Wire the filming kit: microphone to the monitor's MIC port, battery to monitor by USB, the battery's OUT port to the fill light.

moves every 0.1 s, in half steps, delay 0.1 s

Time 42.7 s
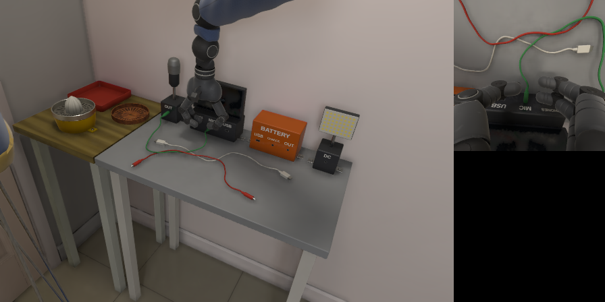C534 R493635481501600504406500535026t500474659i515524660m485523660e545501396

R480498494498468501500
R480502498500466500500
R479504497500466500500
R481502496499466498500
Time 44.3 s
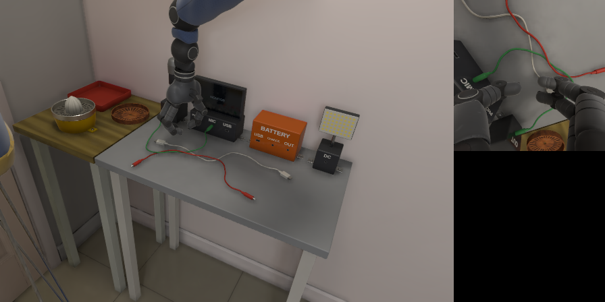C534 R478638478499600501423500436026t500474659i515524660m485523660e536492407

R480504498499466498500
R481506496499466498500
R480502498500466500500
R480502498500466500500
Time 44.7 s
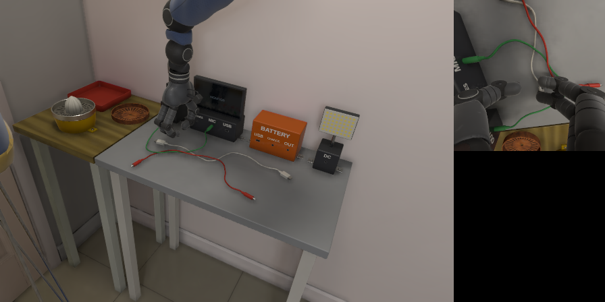C534 R474639477500600501443500418026t500474659i515524660m485523660e532490411

R479506497500468500500e483492518
R478510495499472498500
R475516497500478500500
R472526494500484500500
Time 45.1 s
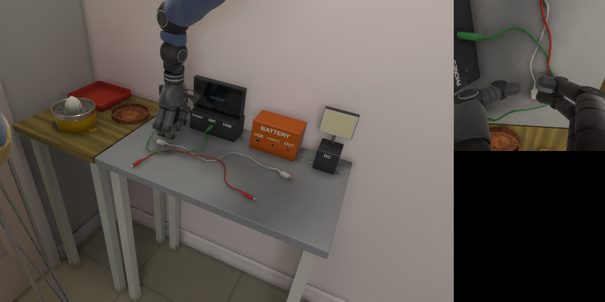C534 R470642477500600500464500407026t500474659i515524660m485523660e528489415

R479522497502490499500
R483516496e496530505
R489508497500498500500e504530500
hold
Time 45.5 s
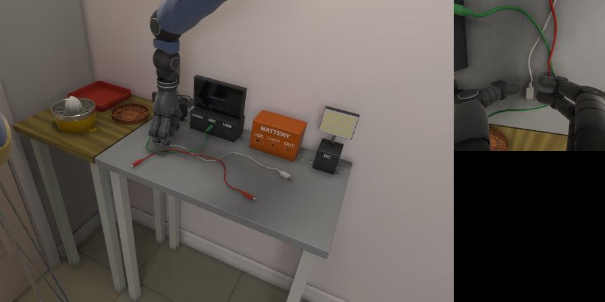C534 R466647476500600500470500405026t500474659i515524660m485523660e527495415

hold
hold
R496498500
hold
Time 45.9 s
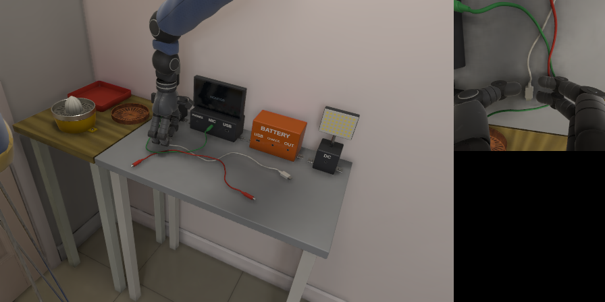C534 R466647476500600500470500404026t500474659i515524660m485523660e527494415

hold
R497502499
R497506499
R497508499
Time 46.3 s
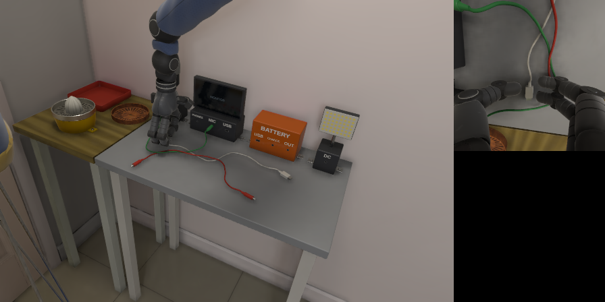C534 R466647476500600500470500404026t500474659i515524660m485523660e527495416

R497508499500498500500
R497508499
R499508498
R499508498
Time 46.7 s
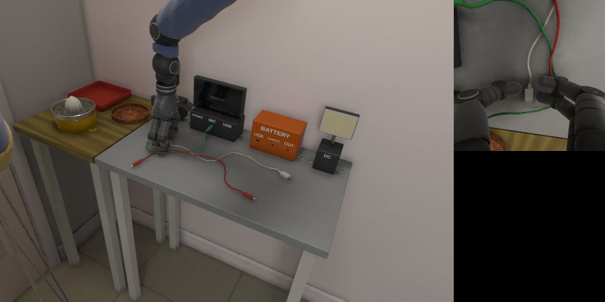C534 R466649476500600500471500404026t500474659i515524660m485523660e527497416

R497508499
R498508501
R498508501
R497508499e498518501
